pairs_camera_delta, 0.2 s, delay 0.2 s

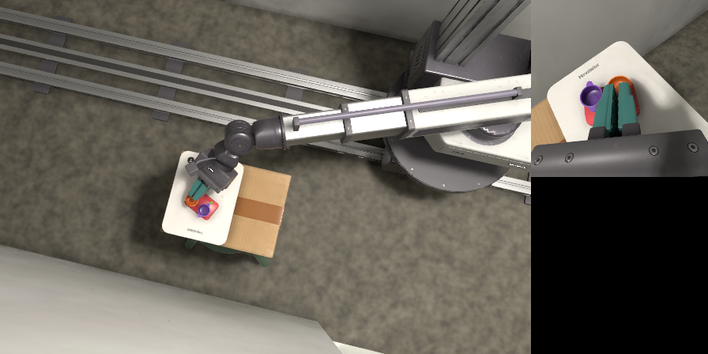R -168 38 1186, -58 70 41, -73 -67 11, 4. Base. Camera 1665, 0 -16 -99

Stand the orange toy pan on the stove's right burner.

position x=-2 y=+4 z=+12 rotation rx=+3.5 ry=+2.9 rz=-0.5 grip=+15
